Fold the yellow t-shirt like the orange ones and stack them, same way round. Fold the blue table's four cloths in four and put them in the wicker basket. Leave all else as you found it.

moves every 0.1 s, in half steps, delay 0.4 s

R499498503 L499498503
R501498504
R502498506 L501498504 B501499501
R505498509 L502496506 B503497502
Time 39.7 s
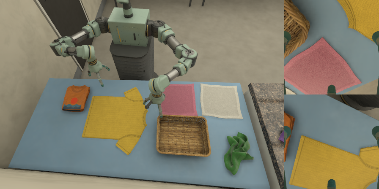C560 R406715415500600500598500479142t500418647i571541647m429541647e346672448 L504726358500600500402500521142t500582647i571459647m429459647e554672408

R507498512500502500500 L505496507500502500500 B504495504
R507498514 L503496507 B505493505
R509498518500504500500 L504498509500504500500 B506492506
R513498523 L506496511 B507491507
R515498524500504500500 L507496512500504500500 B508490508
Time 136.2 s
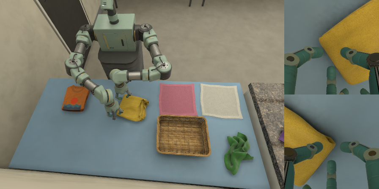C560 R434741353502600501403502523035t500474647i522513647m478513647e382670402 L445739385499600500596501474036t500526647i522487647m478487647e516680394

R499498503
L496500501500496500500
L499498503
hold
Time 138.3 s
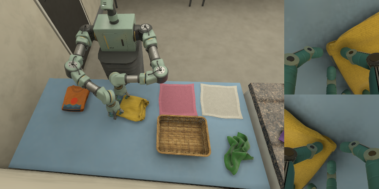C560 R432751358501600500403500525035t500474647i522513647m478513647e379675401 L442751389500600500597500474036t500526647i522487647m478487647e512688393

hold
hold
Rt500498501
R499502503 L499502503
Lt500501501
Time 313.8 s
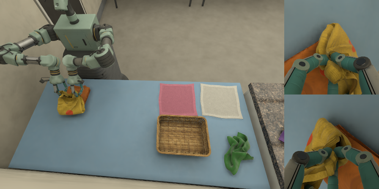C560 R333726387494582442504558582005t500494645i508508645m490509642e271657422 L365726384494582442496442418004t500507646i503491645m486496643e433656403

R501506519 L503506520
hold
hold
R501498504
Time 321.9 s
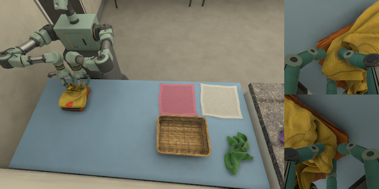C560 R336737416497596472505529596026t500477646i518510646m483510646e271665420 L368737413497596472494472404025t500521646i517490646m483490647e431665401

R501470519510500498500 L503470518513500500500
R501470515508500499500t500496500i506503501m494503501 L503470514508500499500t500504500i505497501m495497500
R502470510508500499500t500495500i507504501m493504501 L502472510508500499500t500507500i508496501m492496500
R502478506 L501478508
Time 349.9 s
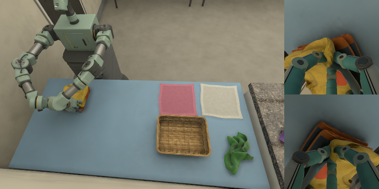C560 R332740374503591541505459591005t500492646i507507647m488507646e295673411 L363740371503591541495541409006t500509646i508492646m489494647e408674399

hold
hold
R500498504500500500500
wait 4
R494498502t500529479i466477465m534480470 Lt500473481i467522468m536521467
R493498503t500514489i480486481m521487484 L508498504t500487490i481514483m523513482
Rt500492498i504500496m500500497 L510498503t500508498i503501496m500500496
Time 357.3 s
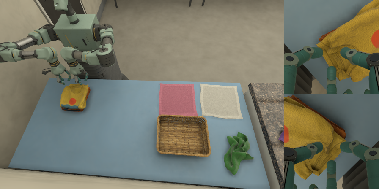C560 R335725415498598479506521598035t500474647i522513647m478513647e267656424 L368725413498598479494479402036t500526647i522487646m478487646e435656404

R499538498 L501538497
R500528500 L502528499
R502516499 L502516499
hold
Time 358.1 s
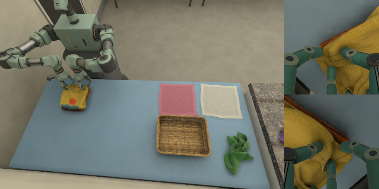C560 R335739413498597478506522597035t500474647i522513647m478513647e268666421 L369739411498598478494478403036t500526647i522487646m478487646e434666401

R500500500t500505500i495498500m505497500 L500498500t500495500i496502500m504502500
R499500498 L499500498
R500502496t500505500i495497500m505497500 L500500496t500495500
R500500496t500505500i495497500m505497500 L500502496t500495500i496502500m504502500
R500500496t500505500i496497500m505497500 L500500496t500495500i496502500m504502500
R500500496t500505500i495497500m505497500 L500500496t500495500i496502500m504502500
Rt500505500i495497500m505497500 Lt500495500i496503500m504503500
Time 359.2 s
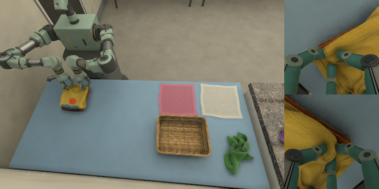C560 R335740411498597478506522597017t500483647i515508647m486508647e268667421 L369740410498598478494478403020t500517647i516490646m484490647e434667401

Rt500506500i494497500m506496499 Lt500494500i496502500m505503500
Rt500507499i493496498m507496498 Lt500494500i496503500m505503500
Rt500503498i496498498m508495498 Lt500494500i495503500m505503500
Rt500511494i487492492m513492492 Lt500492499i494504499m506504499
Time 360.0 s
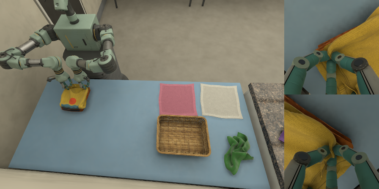C560 R335740411498597478506522597004t500490649i509505649m492505649e268667421 L369740410498598478494478403004t500507649i509494648m491494648e434667401

Ri459476458 Lt500463472i460524459m541524458
hold
Lm540525458
hold
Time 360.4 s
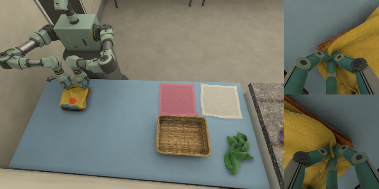C560 R335740411498597478506522597002t500491648i508505649m493504649e268667421 L369740410498598478494478403002t500507649i509494648m492494649e434667401

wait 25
R501490502 L501488502
R501482502 L501480502
R499472503498500501500 L499470503497500499500
R500466504 L500466504
R500464506497500499500 L500464504
R501464508497500499500 L500464506498498501500
R502468510 L498468507
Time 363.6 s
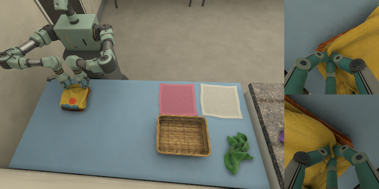C560 R335739411498597478506522597002t500491648i508505649m493505649e268666421 L369739410498598478494478403000t500505648i508494648m493494649e434666401

R501472515 L498472511
R504478522 L498478518500500500500
R504484528502500499500 L499484526502500499500
R505490530504498500500 L500490528504500499500
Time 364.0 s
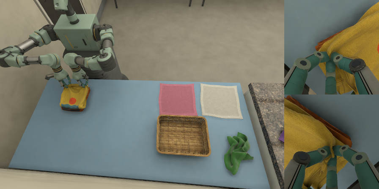C560 R335734411498597477506523597002t500491648i508505649m493505649e268663422 L369734410498597477494477403000t500505648i508494648m493494649e434662402

R504498528 L501498525
R504508522506500500500 L501508521506500500500
R503516518506500500500 L500518517506500500500
R503524514506500500500 L501526515506500500500
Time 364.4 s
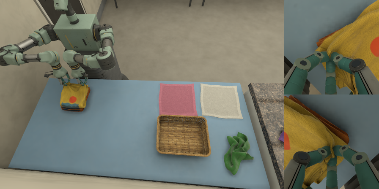C560 R335731414498597476506524597002t500491648i508505649m493505649e268660423 L368731412498597477495477403000t500505648i508494648m493494649e434660402

R502528512506500500500 L502528510506500500500
R502530510 L501530508
R501528508 L501526508
R500518506502500499500 L500518506502500499500
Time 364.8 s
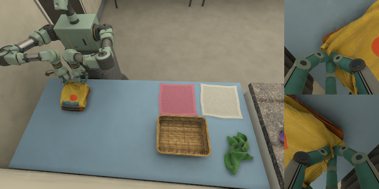C560 R336731417498598479505521598002t500491648i508505649m493505649e269661422 L368731415499598479495479402000t500505648i508494648m493494649e433661402

hold
L501502502
R501500502
hold
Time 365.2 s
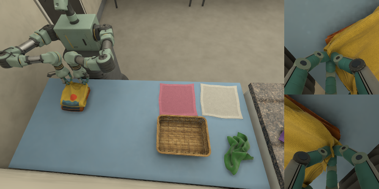C560 R336737419498598482505518598002t500491648i508505649m493505649e269665421 L368736417499598482495482402000t500505648i508494648m493494649e432665401

hold
R501498502
hold
hold
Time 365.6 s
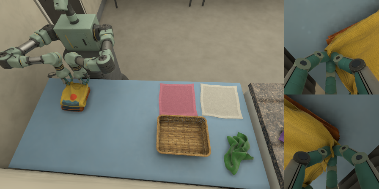C560 R336738419499598483505518598002t500491648i508505649m493505649e269666421 L368738417499599483495483402000t500505648i508494648m493494649e432666401

L500498500
hold
hold
hold
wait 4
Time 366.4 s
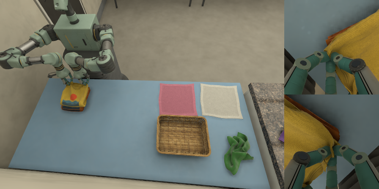C560 R336738419499598483505518598002t500491648i508505649m493505649e269666421 L368738417499599483495483402000t500505648i508494648m493494649e432666401

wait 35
Rt500532476i461477461m538477460 Lt500467475i463523463m538524462
Rt500517487i476486479m523486478 Lt500484486i478515480m523515479
Rt500494496i501500494m498501494 Lt500509496i502501495m498501494
Rt500482499i515508498m484509498 Lt500520499i515493499m485493499
Rt500480501i517510500m482510500 Lt500522500i517490500m482490500
Rt500484502i516510502m483509502 Lt500517501
Rt500495501i507504501m493504501 Lt500506500i507496501m493496501
Rt500501500i501501500 Li501499500
Rm501500500 Lt500498500
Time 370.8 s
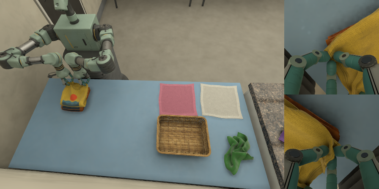C560 R336738419499598483505517598017t500481645i514507645m487508645e269666421 L368738417499599483495483402016t500517646i514492645m487492645e432666401

Ri499500500 Li499501500m501501500
Lt500499500
L501496504
hold
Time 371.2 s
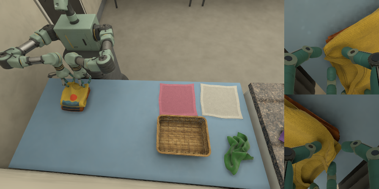C560 R336738419499598483505517598039t500472647i524514646m476514646e269666421 L368738417499599483495483402040t500528646i524486646m476486647e432666401

hold
R501496504 L501498504
hold
R500496506 L500498506501502502500
R500496506502502499500 L501496508503502501500
R501494508504500500500 L501494508504500500500
R501492508506500500500 L503492507504500500500
R498486507506498500500 L503486507506500500500
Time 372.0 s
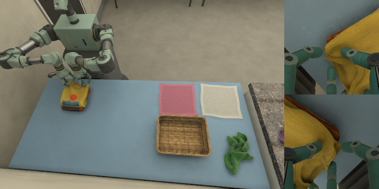C560 R336738420499598483505517598038t500473646i523514646m477514646e269666421 L368738417499599483495483402038t500527646i523487646m477487647e432666401

R498474505506498500500e488480509 L504476505506502500500
R497462503506496500500 L505462502506504500500
R497452503506494500500 L506452500506508498500
R494446500507490502500 L511446496506512498500
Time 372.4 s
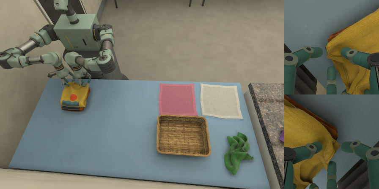C560 R336737421499599485505515599038t500473646i523514646m477514646e269666421 L369737418499599485494485401037t500527646i523487646m477487647e433666401

R485442493507480502500 L521442488507522497500
R477442483509474501500 L534442477507530497500
R471446474509468501500 L545446466507536497500
R471452468509468501500 L549454460507538497500
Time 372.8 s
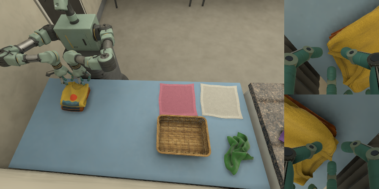C560 R335732421499599488503512599038t500473646i523514646m477514646e267663422 L369732418499599488492488401037t500527646i523487646m477487647e435664402

R472464466507468502500 L548464458507538497500
R474474465507470502500 L545472460507536497500
R478482465505470502500 L541480461506534498500
R481486467504472500500 L539486462506532498500
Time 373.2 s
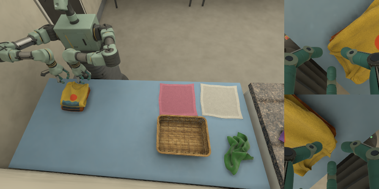C560 R332723418500600493489507599038t500473646i523514646m477514646e263657427 L374723414499600493476493403037t500527646i523487646m477487647e442658405

R484488468504474500500 L535488463504528499500
R484490470504478500500 L532490467504526499500
R488492473504482500500 L529494470504522499500
R490496478503486501500 L522496474504518499500
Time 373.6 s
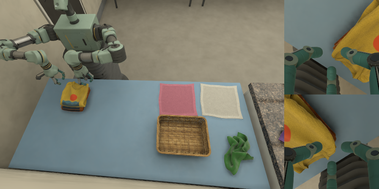C560 R327719412500600497473503596038t500473646i523514646m477514646e260654430 L381719408499600497457497410037t500527646i523487646m477487647e451654409

R493496488502490499500
hold
R500498500500498500500
R501498502 L501496502
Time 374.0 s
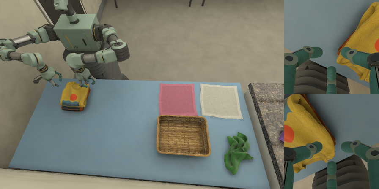C560 R325718407500600499461501592038t500473646i523514646m477514646e259653431 L386718402499600500445499417037t500527646i523487646m477487647e456654411

hold
hold
L501498502 B500502500
B500507500
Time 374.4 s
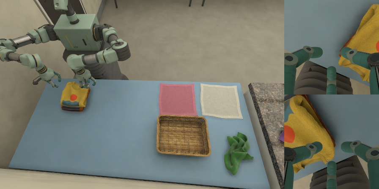C560 R324718406500600500458500591038t500473646i523514646m477514646e259653431 L388718400500600501442500418037t500527646i523487646m477487647e457653411

B500514500
B500520500
B500527500
B500533500
B499539499
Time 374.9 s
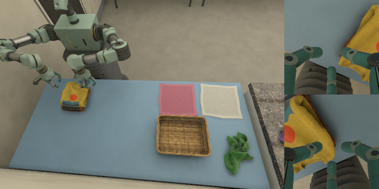C560 R325718406500600500458500591038t500473646i523514646m477514646e260653431 L388718400500600501442500418037t500527646i523487646m477487647e458653411

B499544499
B499549499
B500554500
B500559500
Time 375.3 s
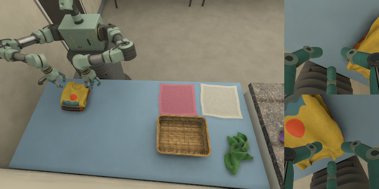C560 R335718405500600500458500591038t500473646i523514646m477514646e270653430 L398718399500600500442500418037t500527646i523487646m477487647e468653411

B500564500
B499567499
B499570499
B499573499
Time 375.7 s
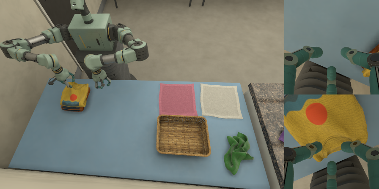C560 R353718404500600500459500591038t500473646i523514646m477514646e289653429 L417718398500600500442500418037t500527646i523487646m477487647e486653409

B499576499
B499578499
B499579499
B500579500
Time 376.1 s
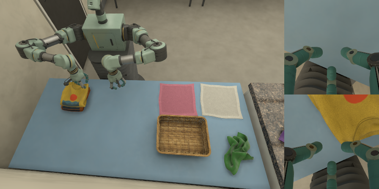C560 R376718401500600500459500591038t500473646i523514646m477514646e315653426 L440718395500600501442500419037t500527646i523487646m477487647e512653406

B500579500
B499579499
B499579499
B499577499
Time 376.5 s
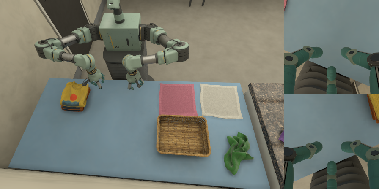C560 R410718399500600500459500591038t500473646i523514646m477514646e345653424 L474718392500600500442500419037t500527646i523487646m477487647e543653403

B499575500
B499573499
B500570499
B500566499
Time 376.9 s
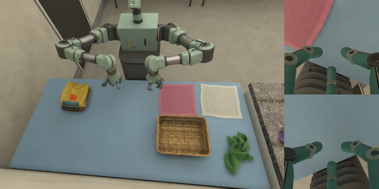C560 R442718395500600500459500591038t500473646i523514646m477514646e376653421 L505718389500600501442500419037t500527646i523487646m477487647e574653400

B499562500
B499558500
B500554499
B500548499
